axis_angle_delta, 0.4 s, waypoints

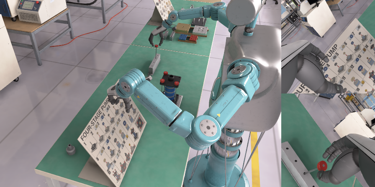R 570 -457 970, 0 0 -100, 96 29 0, 32, tips 15 23 124, 24 70 125, 7 70 125. L 506 386 1107, -5 -13 -99, -94 34 0, 44, tips 15 -6 124, 15 -87 125, 6 -44 74. Base. Camera 191 1106 1783, 24 -75 -62, -95 -30 0

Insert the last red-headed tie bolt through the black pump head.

right position: 0.0 0.0 -1.0; rotation: -0.21 -0.98 0.04 0.1; gripper: 2.6; thumb: 0.0 0.5 0.0; index: 0.0 -0.5 0.0; middle: 0.0 -0.5 0.0
left position: 0.0 0.0 0.0; gripper: 4.4; thumb: 0.0 0.0 0.0; index: 0.0 0.0 0.0; middle: 0.0 0.0 0.0
base: 0.0 0.0 0.0
